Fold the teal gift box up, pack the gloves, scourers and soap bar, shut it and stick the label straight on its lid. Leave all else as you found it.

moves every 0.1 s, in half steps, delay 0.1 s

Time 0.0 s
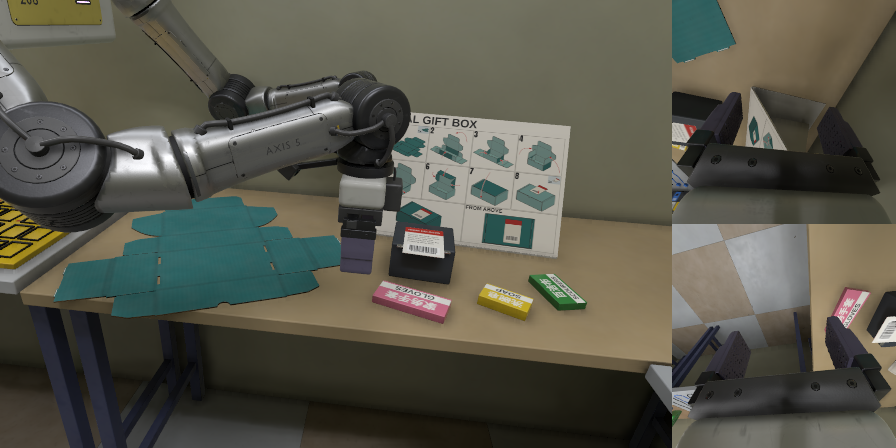C525 R511572379500600500512500599094e436537349 L515581501500600500512500599094e439550529

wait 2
R500502500e499496502 L500502500e498494499
Re496490503 Le496488498
Re496484503 Le495482497
Re495480504 Le495478497
Re494476506 Le495474497
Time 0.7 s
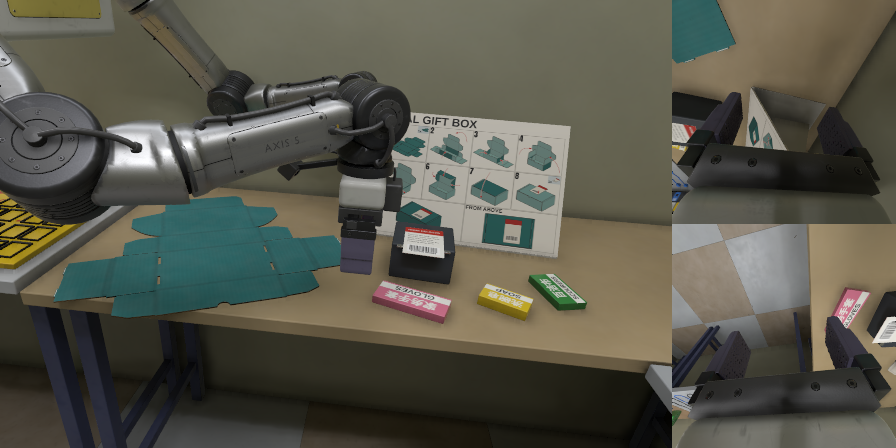C525 R511572379500600500512500599094e435535349 L515581501500600500512500599094e439548529

Re494474506 Le494470494
Re495470509 Le494468494
Re495468509 Le495464493
Re495466509 Le495464493
Re497466510 Le495464493
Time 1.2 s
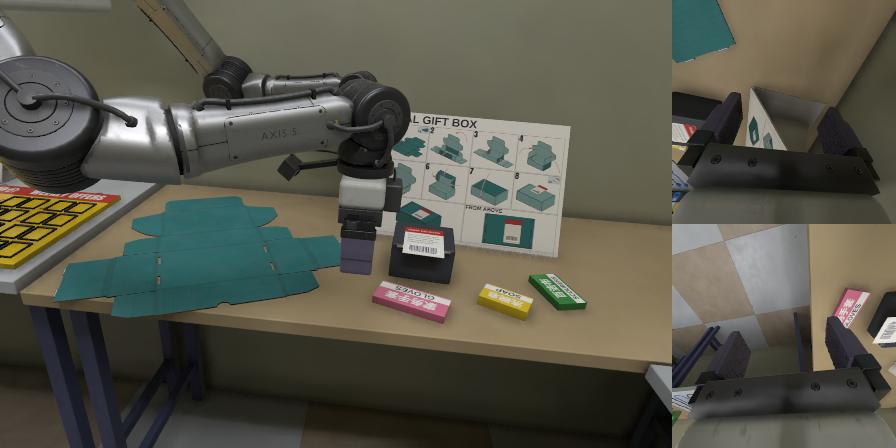C525 R511572379500600500512500599094e434527351 L515581501500600500512500599094e438539528

Re496468512 Le496464491
Re496468512 Le497464492
R500500500e497470510 Le497466492
Re500474509 Le499472493
R500498500e501480507 L500498500e498478495
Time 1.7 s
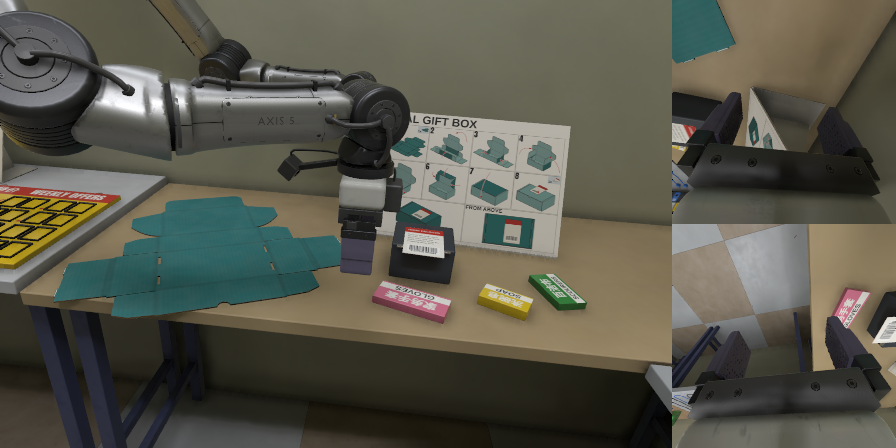C525 R511572379500600500512500599094e433517355 L515581501500600500512500599094e437529525

Re500484504 Le500482496
R500498500
hold
hold
hold
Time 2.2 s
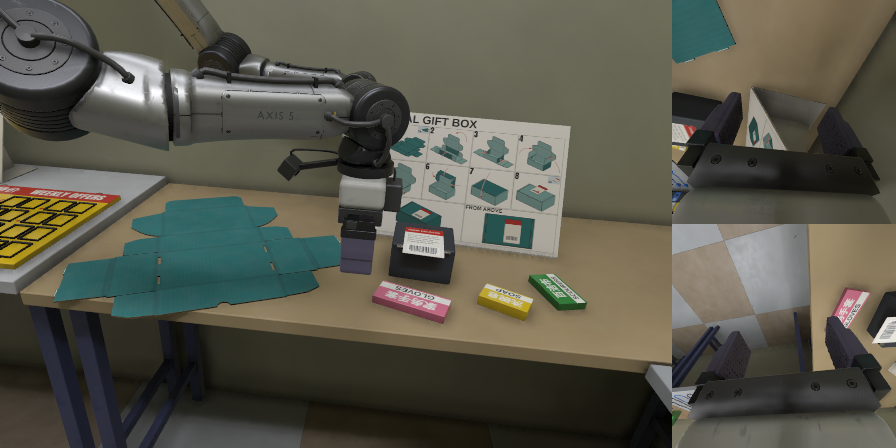C525 R511572379500600500512500599094e433515355 L515581501500600500512500599094e437526524

R466500514500478500460 L461496479500498500460
R430502526500456500460 L420496458500498500460
R406510532500446500460 L395500447500498500460
R411508532500446500460 L397498446500496500500
R417504533500446500460 L405494448499496502460
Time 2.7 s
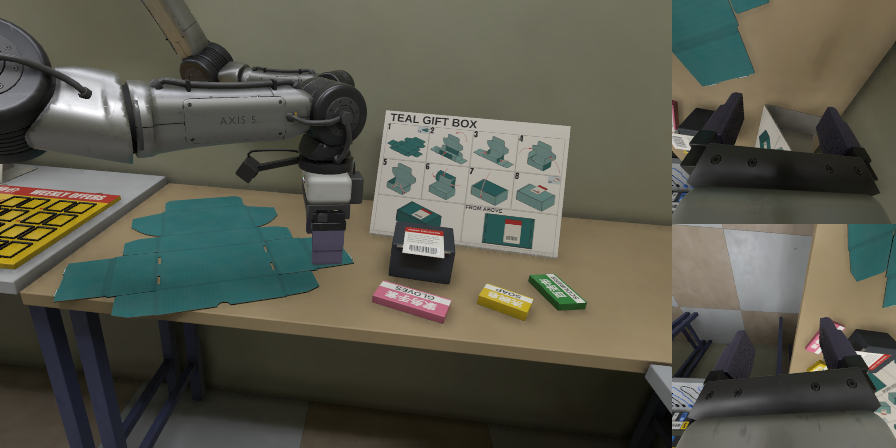C525 R496573384500600500482500598075e425520349 L499580492501600500511500599086e426532526

R415504532500444500460 L405496448499496502460
R412506533501444503460 L401498448500496500460
R414504534501446503460 L401498448500496500460
R415504532500446500460 L405496448499498502460
R415506532500446500465 L405496448499498502460
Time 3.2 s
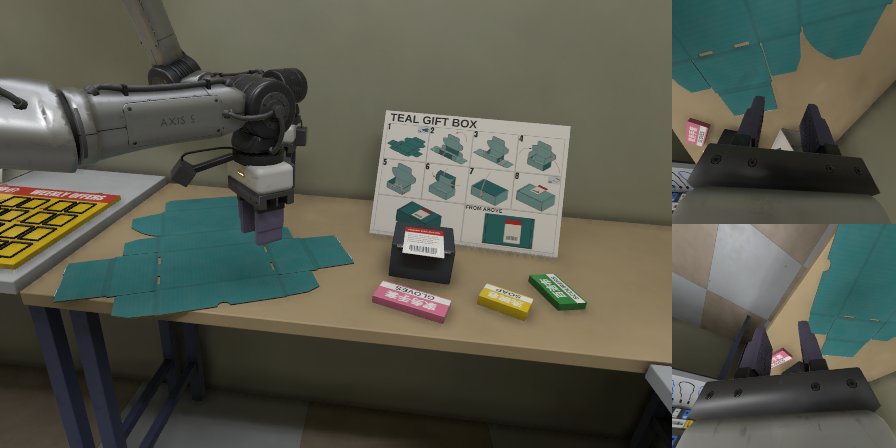C525 R474574393500600500437500577030e413522341 L473579478501600500507500600041e407539524

R415506532500446500500 L403496449502496501463
R415504532500446500500 L403496449
R415504532499446502500 L405496448500496500500
R415504532501446503500 L405496448
R415506532502446501500 L403496449499496502500
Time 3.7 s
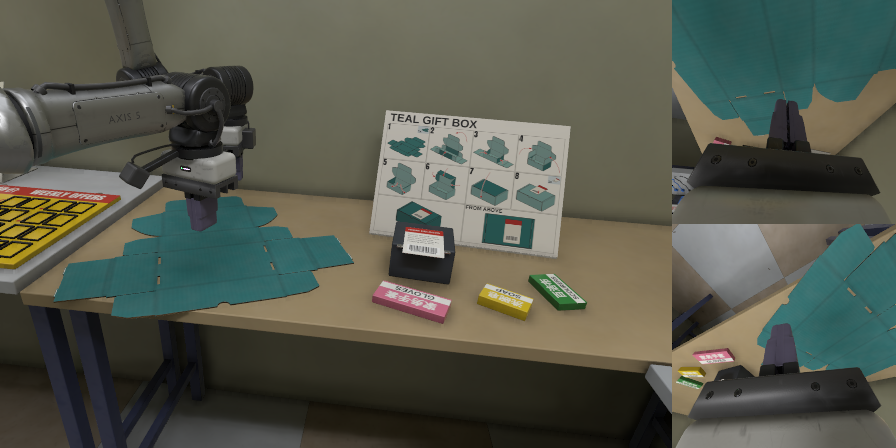C525 R451575401500600499407501537000e405522335 L448578464500600500504500600000e390542520

R415506532500446500500e487496491 L403496449
R415506532500446500500 L403496449500498500500
R422504531500450500500 L412496453500498500500
R449502519500470500500 L443498470
R483500507 L481500490500498500500
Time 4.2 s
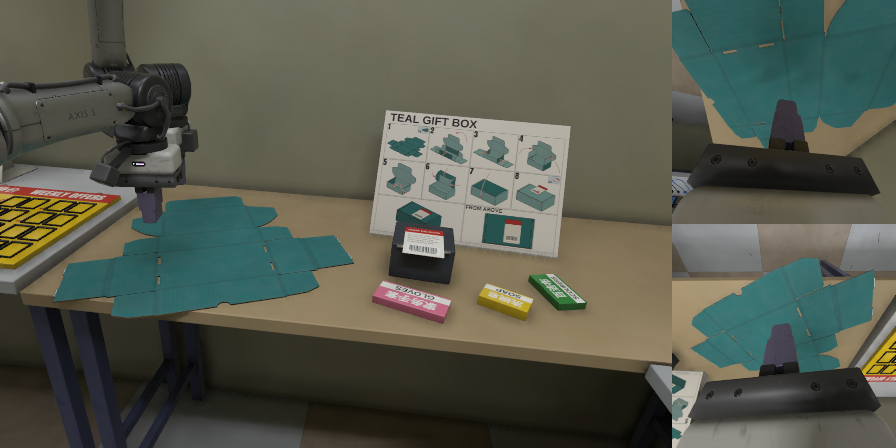C525 R429576409500600500400500490000e401522333 L423577451500600500502500600000e373542514

R502500501500498500500 L503500499
hold
hold
hold
B501500503
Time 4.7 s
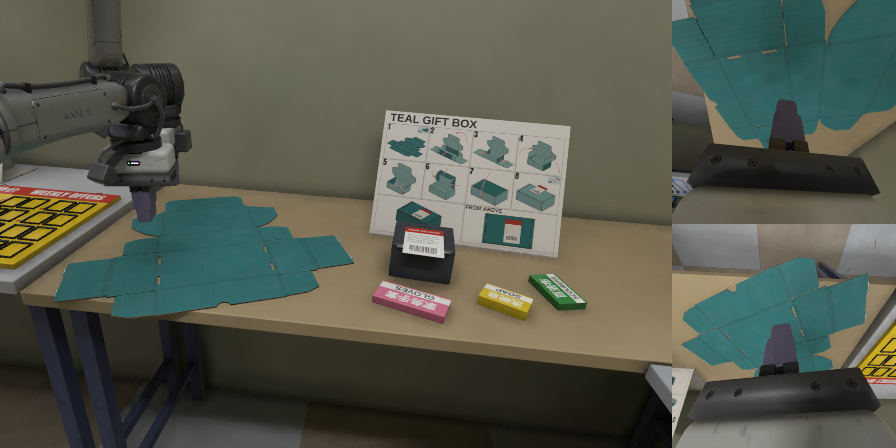C525 R428576409501600500401501488000e401523333 L423577450500600500501500600000e371542513

B502500508
B503500515
B504500521
B506500527
B507500533
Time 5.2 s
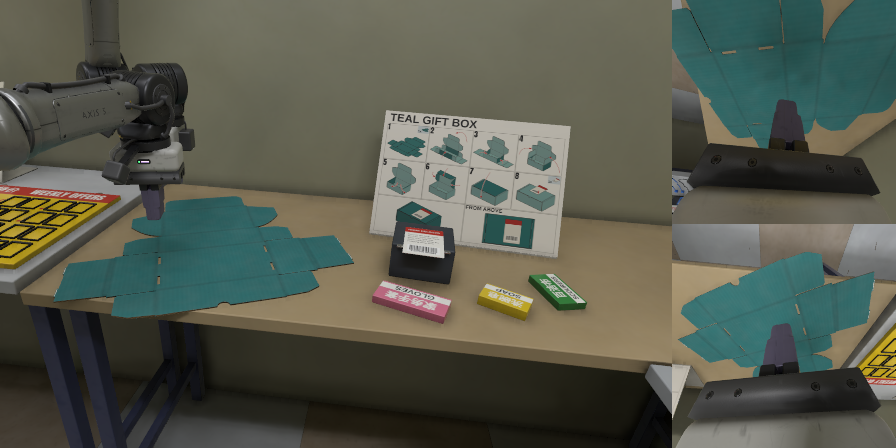C525 R431576412501600500401501484000e406523334 L424577453500600500496500600000e369542513

B509499539
B510499545
B512499550
B514498555
B515497559
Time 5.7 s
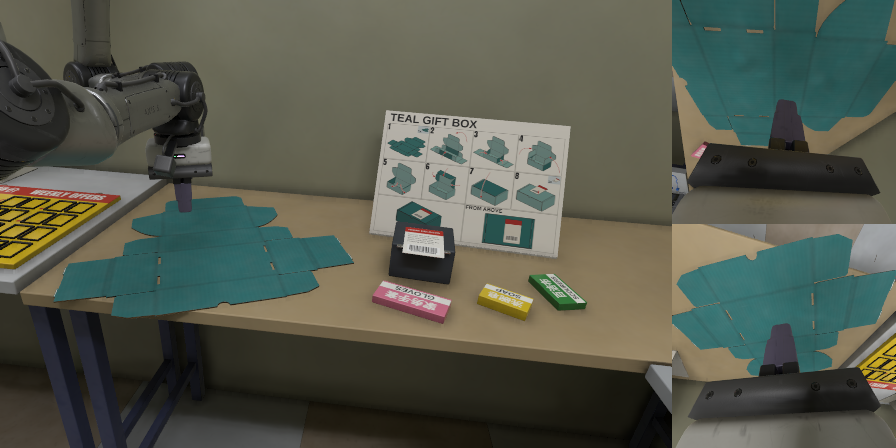C525 R441576422501600500405501468000e427523340 L427577461500600500480500598000e364542511

B517496563
B518495568
B520494572
B521492575
B521490578
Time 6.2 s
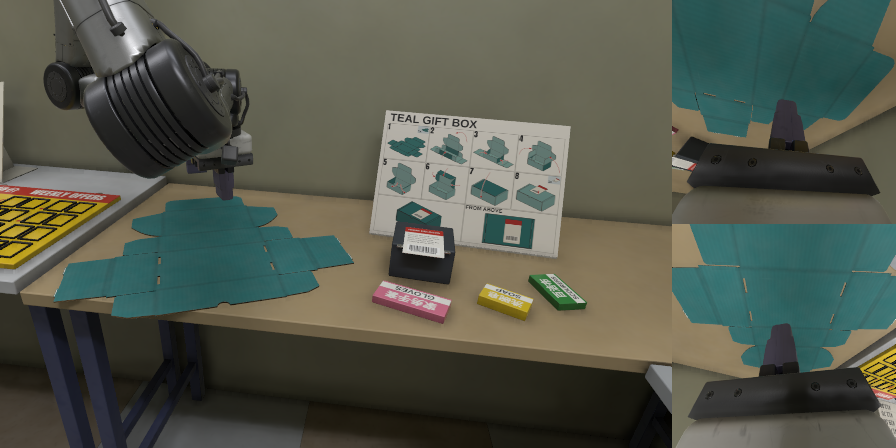C525 R454576437501600500416501446000e460523354 L431577472500600500457500590000e358542505

B522489581
B523487583
B523484585
B522482586
B521481587
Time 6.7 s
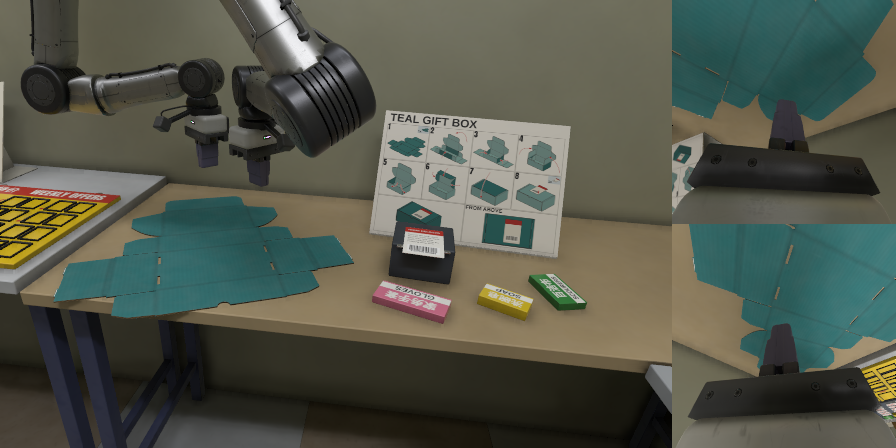C525 R467576456501600500436501423000e496523379 L434577482500600500431500573000e354542493

B521480588
B520479588
B517477587
B515476586
B514476585
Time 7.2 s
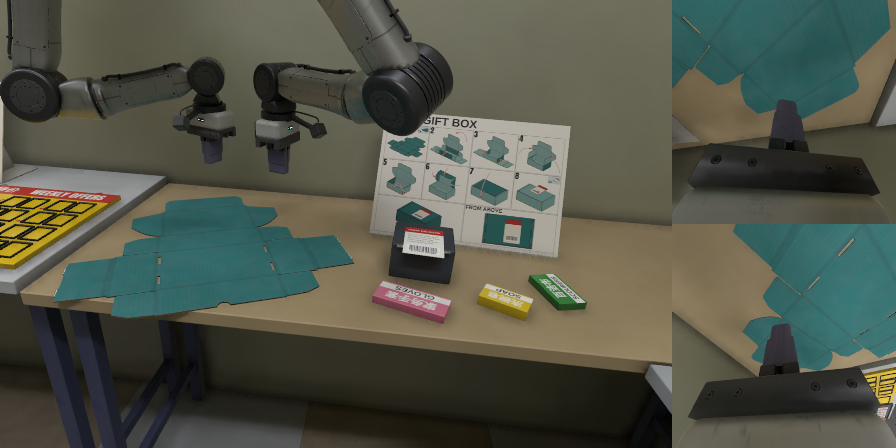C525 R474576475500600500464501407000e526523411 L435577489500600500412500547000e355542474

B512476583
B510477581
B508478578
B506479575
B504480572
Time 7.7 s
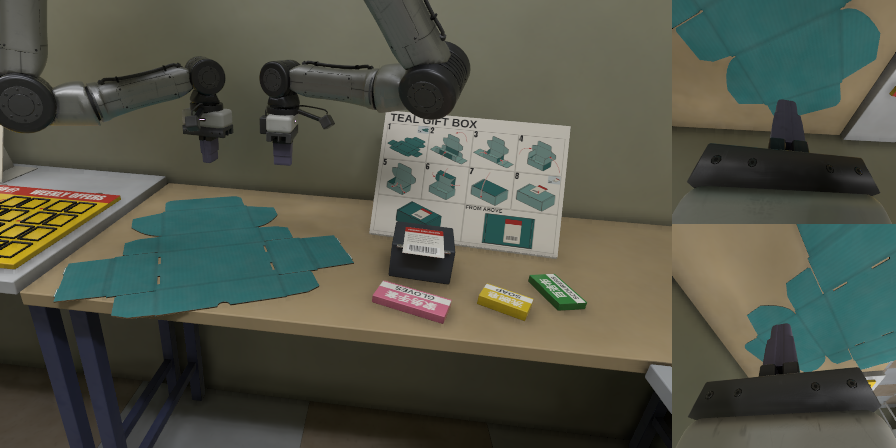C525 R474576489500600501493501400000e543523445 L433577491500600500402500519000e361542453

L500500500 B503481569
B502482565
B501484559
B500486555
B500488550
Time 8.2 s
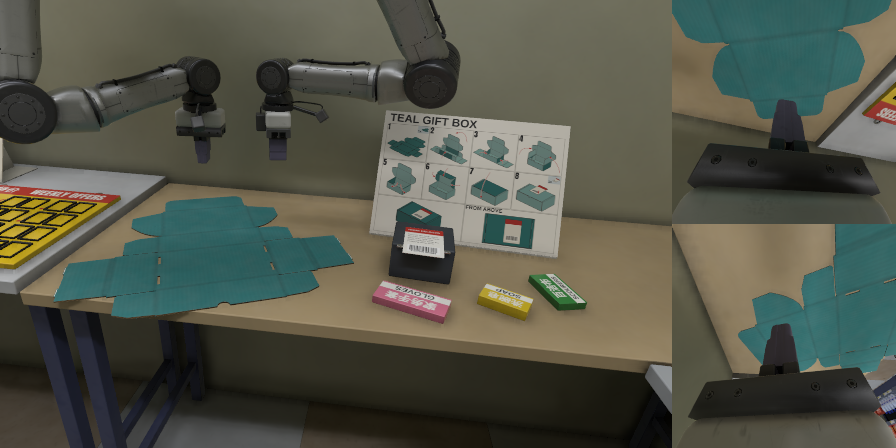C525 R470576497500600501517500401000e548523472 L429577489500600500400500495000e369542435

B499489545
B499491539
B499493533
B499494527
B499495521
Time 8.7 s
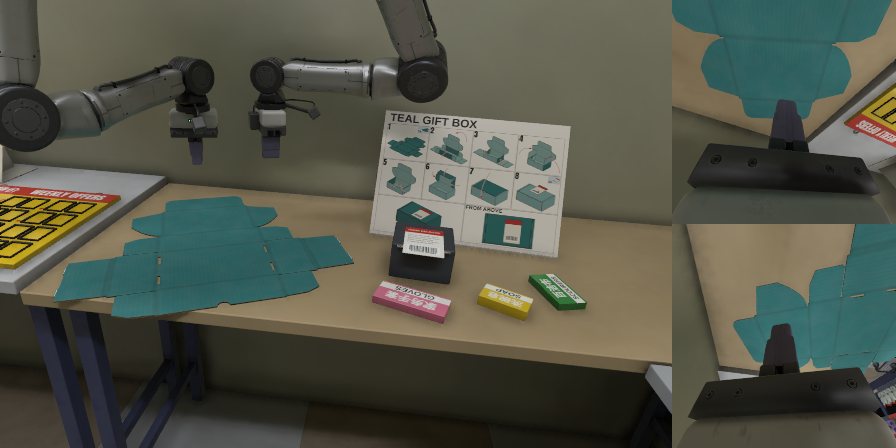C525 R465576501500600501532501405000e546523488 L426577487500600500402500480000e376542424

B499497515
B500499509
hold
hold
hold
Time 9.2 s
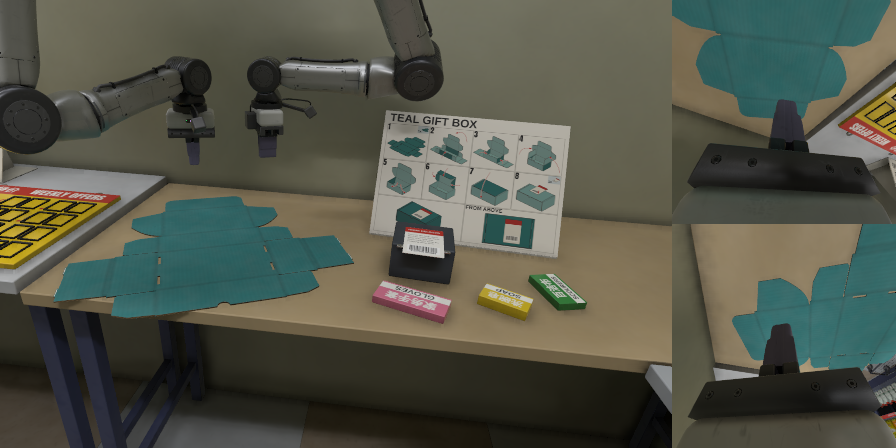C525 R464576502500600501535501406000e545523493 L425577486500600500403500476000e378542420

R500500500
hold
hold
hold
R471524496 L465524497
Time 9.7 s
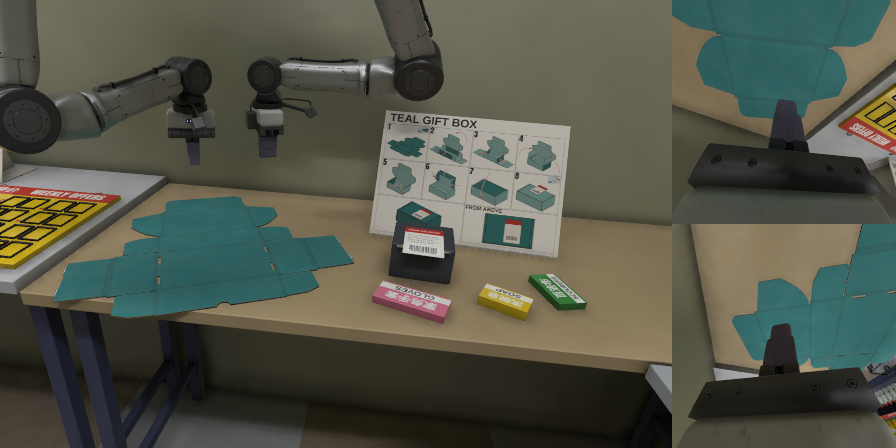C525 R464576502500600501535501406000e545523493 L425577486500600500403500476000e378542420

R443548492500502500500 L433548494500502500500
R422560488 L408560490
R426558490500502500500 L413558493500502500500
R434558492500502500500 L420558494
R432558491500502500500 L418558493500502500500
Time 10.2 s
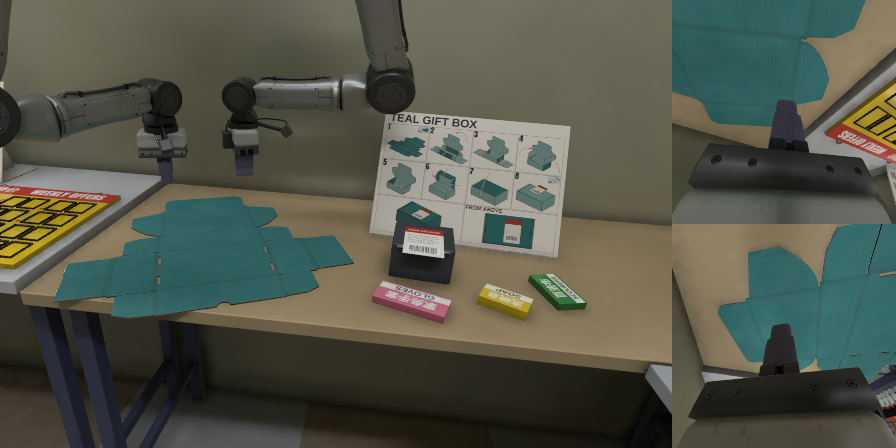C525 R447591499500600500534500406000e527531492 L405591484500600500403500478000e362538415

R430556490500502500500 L416558492
R430556490 L416558492500502500500
R432558491500502500500 L418558493
R435554490 L422554493500502500500
R458532494499502502500 L450534496
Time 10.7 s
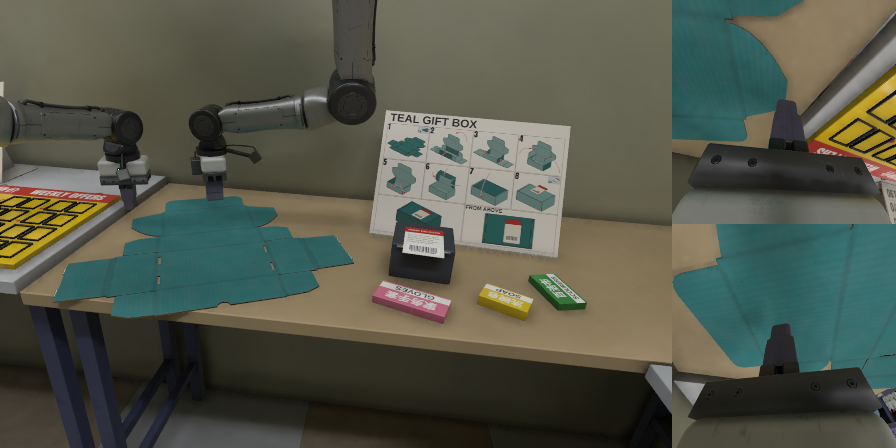C525 R431605497501600500532500405000e511536489 L386605482500600500402500479000e352534413

R485510499
hold
L504500500
R498504499 L498502499
R500522500 L504520502
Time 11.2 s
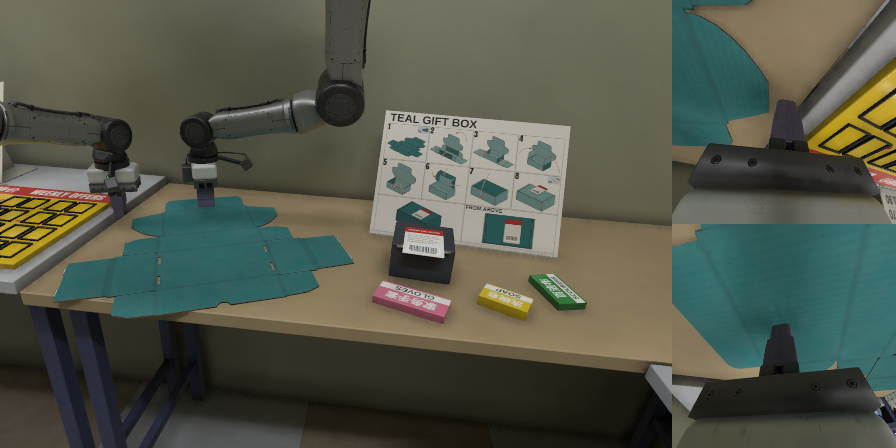C525 R427607496500600500532500405000e504537487 L381608482500600500402500480000e349533413

R502540501 L509538505
R502536501 L507538504
R500522500 L502526501
R500516500 L500514500500502500500
R500514500
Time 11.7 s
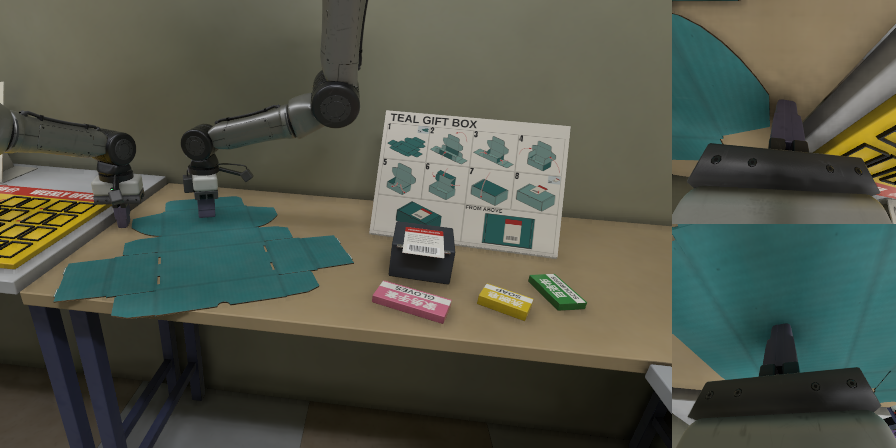C525 R427615497500600500532500405000e502538486 L382615482500600500402500480000e352534415

R502512501
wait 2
L510504503
R502514501 L517504507
L525502509
L528500508503500499500
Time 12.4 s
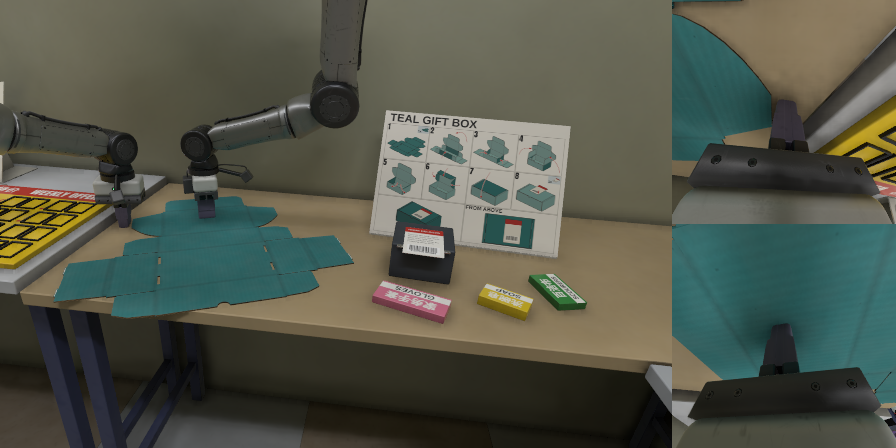C525 R427615497500600500532499405000e502538486 L383615483499600500402499480000e353535415

L521498507512500502500e506500494
L521494507523502503500
L521492507529502504500
L523490508531502505500
L523490508532502503500
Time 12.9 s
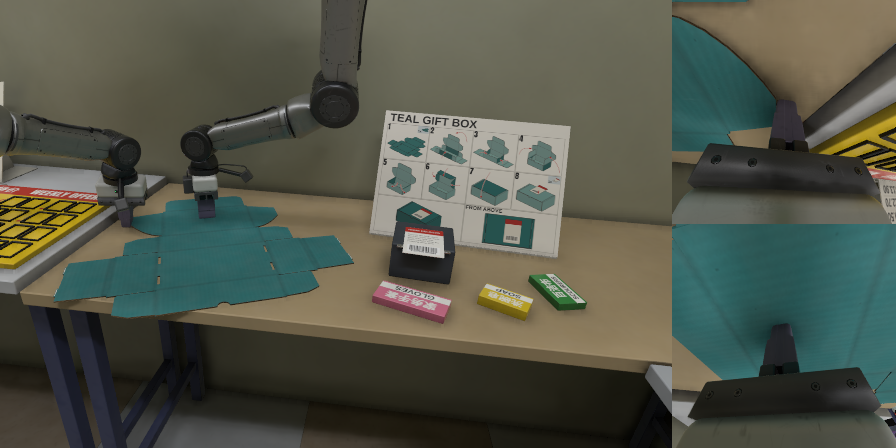C525 R427615497500600499532499405000e502538486 L384615483492599515402495479000e354534412

L523490508532504503500
L521490507531504505500
R499514497 L522490505531502505500
L523492503524492497500
L521494502515482488500
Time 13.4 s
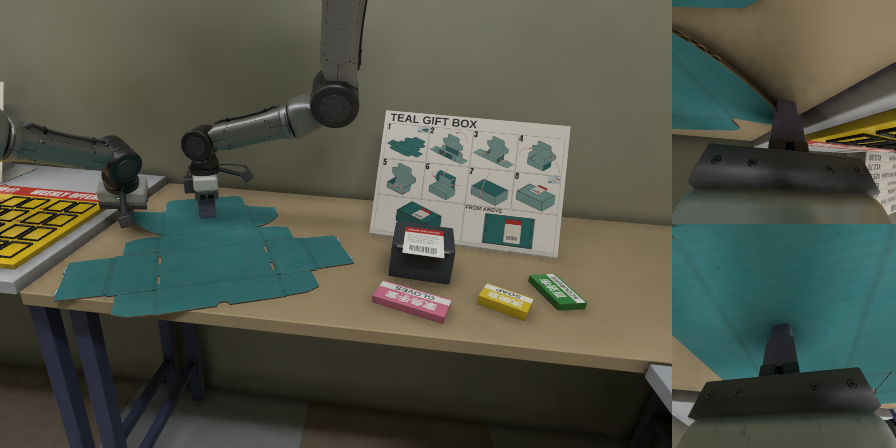C525 R427615497500600500531500405000e502538486 L385612484484590540403493476000e359532402

L519494503509476482500
L515492506506478480500
L516490508500488470500
L519486510497498458500
L525482513496506452500e417486529
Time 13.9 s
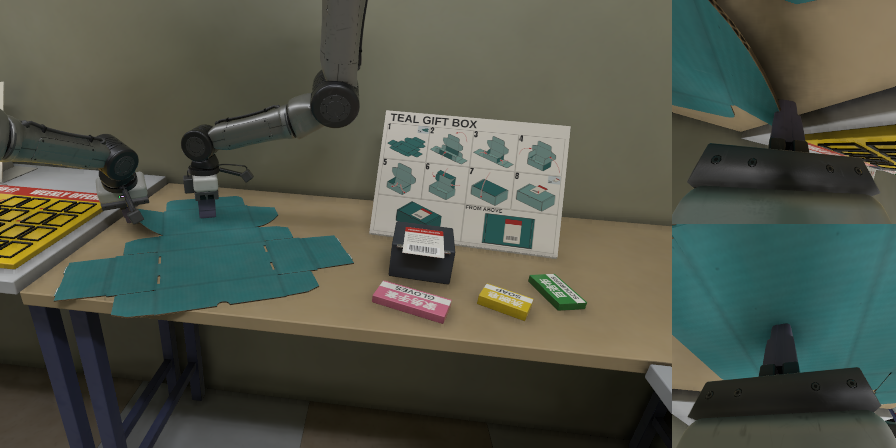C525 R427615497500600500531500405000e502538486 L386611484493591541409511461000e362531398

L529480513496510452500
L537480515495514454500
L543478516494518456500
L550478513490524463500
L544478507487528473536
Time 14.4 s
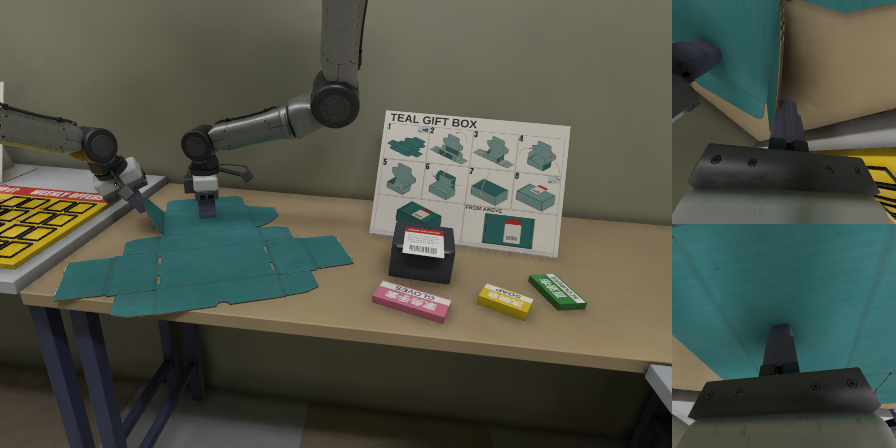C525 R427615497500600500531500405000e502538486 L396605487538587532416546472000e338526412

L511474497485520485500
L474470489485508494500
L453480482484500501500
L449494485486500501500
L467502489490500502500
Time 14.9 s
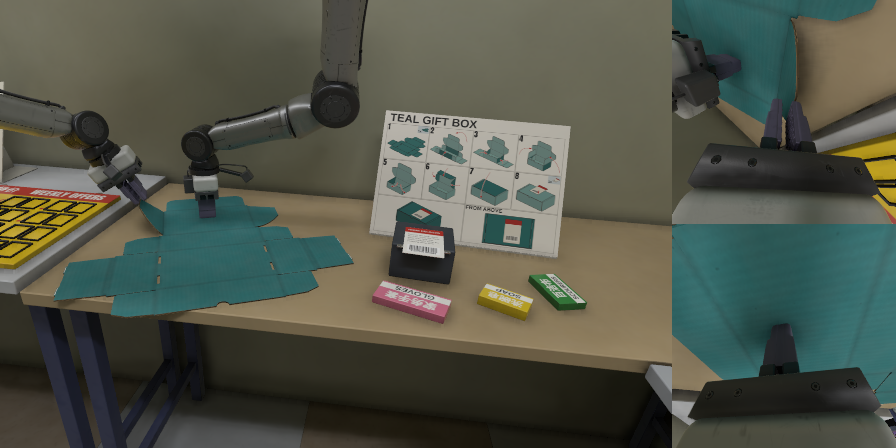C525 R427615497500600500531500405000e502538486 L392600485545588518417548473013e328522419

hold
hold
L498500499
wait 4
L497500496
hold
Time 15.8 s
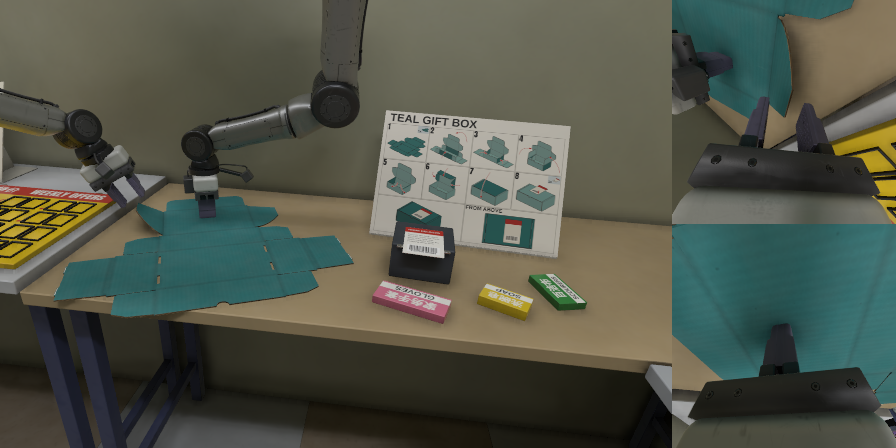C525 R427615497500600500531500405000e502538486 L389600484545588515416547472036e326520420

L496502498
hold
hold
R500494496 L508518502
R504478488504498502500 L517536507
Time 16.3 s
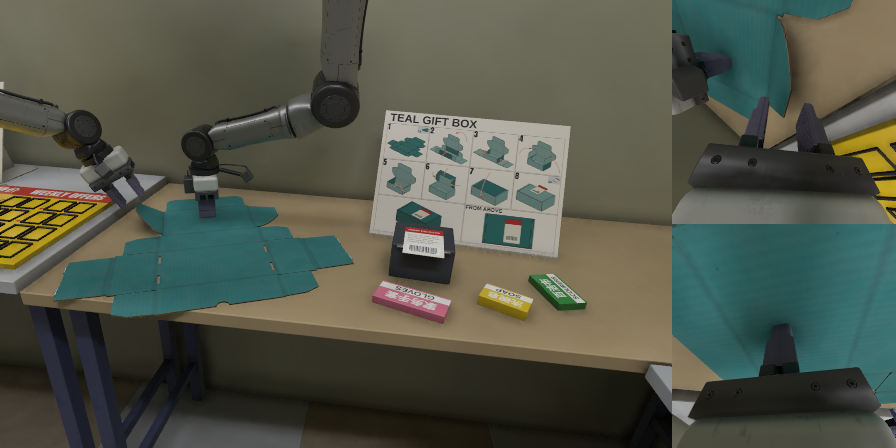C525 R427614497500600500532500405000e502538486 L389602484544588515416547472036e326521420

R524474454514492507500 L525544509500502500500
R547482416527486514500 L524540510500502500464
R556490389534482518500 L524520506
R556490385534480520500 L524500506
R553490390534480520500e579496436 L522488509
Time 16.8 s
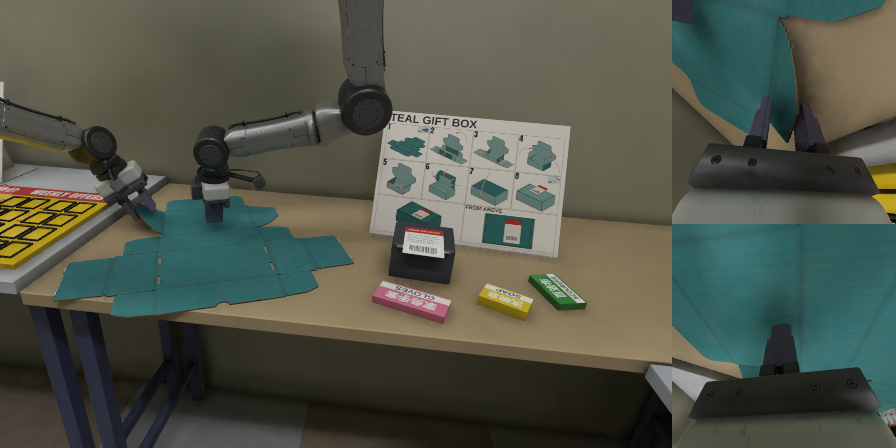C525 R436610479489598519540522411000e517539478 L395609486545588514416547473025e332526423

R555490391535480519500e570492435 L522486509
R555492391535482519500e563490432 L513492505
R554492389534482518500e556488428
R553494390534482518500e547486432
R552498394532482517500e535488437
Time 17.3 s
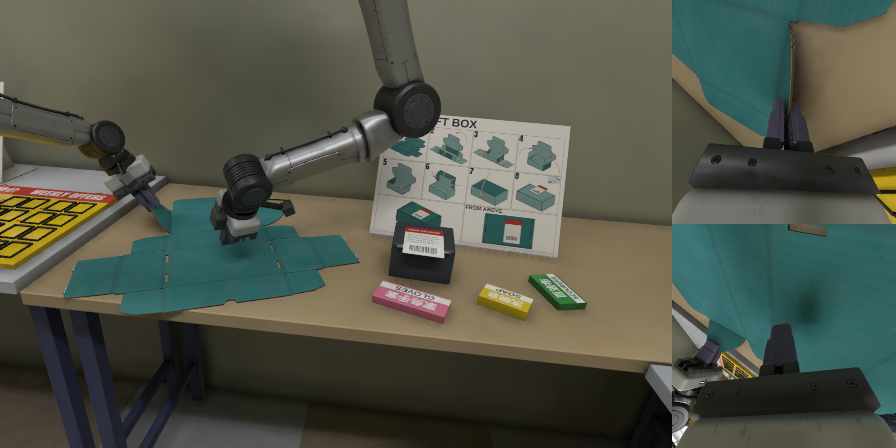C525 R451607450467584543548554431000e535537460 L399606488546588515417548473005e334527423

R540516412522486514500e513494450
R525534436512494507500
R510540469505498503500
R501534489 L495504497503500504500
R499520502 L495488493516500499500
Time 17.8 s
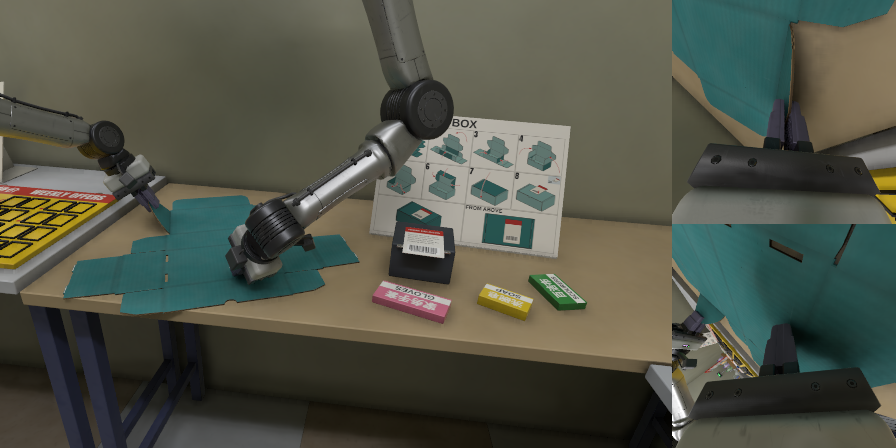C525 R459613432457574551547567443000e537536447 L399606488546587515417549473005e334527423

L492470485533502493500
L488454476549506489500
L490444472557510487500
L493438467562514485500
L495436459567520485500
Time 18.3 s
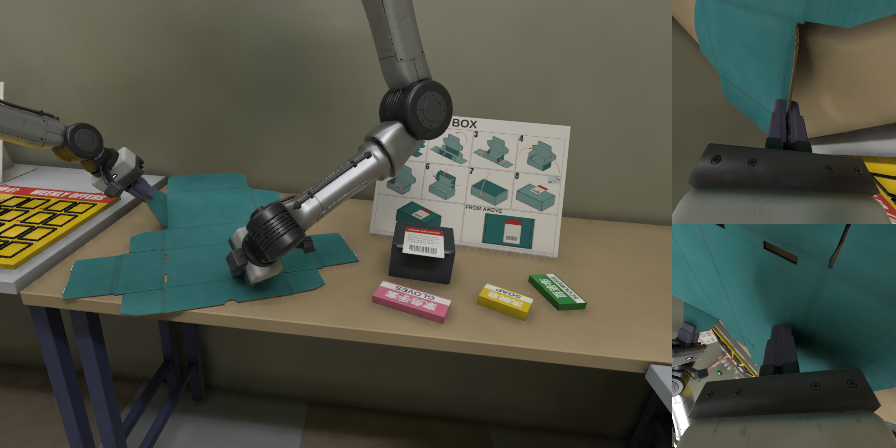C525 R459614432456574551548568444000e537536447 L399596483555571544422563496002e329520411

L498440452568524486500
L504444446567528488500
L508450438565532492500
L510456433565536493500
L512464430563540497500
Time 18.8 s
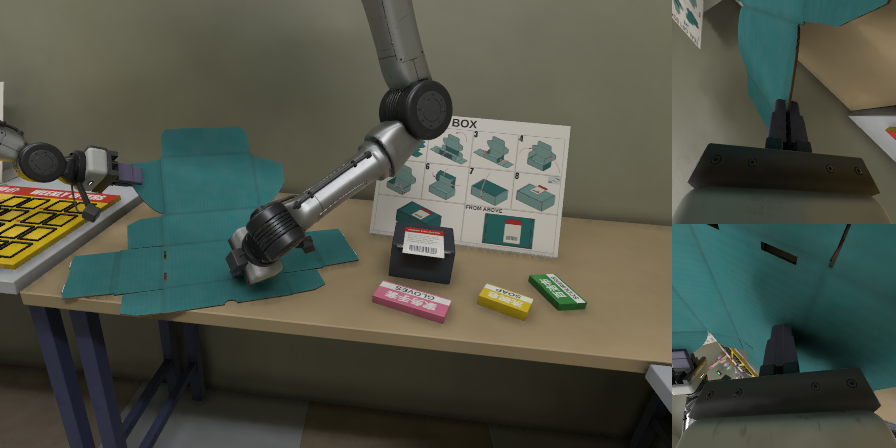C525 R459613432456574551548568444000e537536447 L400581471573529562434557550002e320510408

L515470429562542499500
L516476427559542504500
L518482428559544508500
L519490429557544512500
L519496429555544516500
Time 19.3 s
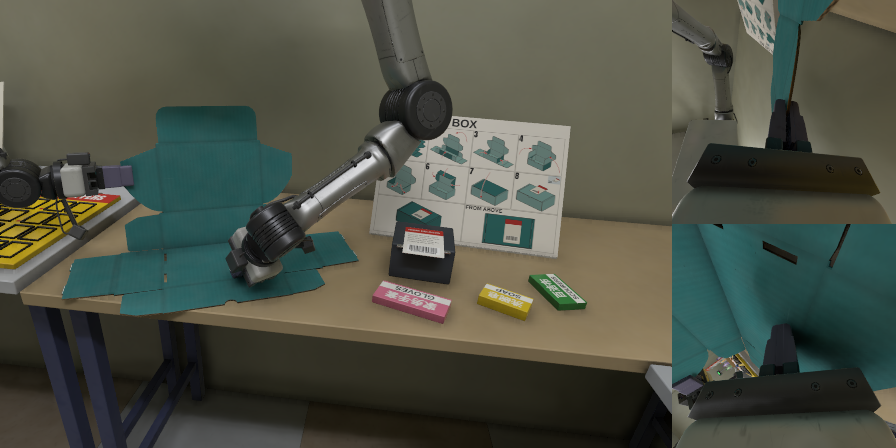C525 R459614432456574551548568444000e537536447 L405574453592501540461513591002e317509412

L521502430552544521500
L521508430552544525500
L522516433552542530500
L522522433550540533500
L523530435548540537500
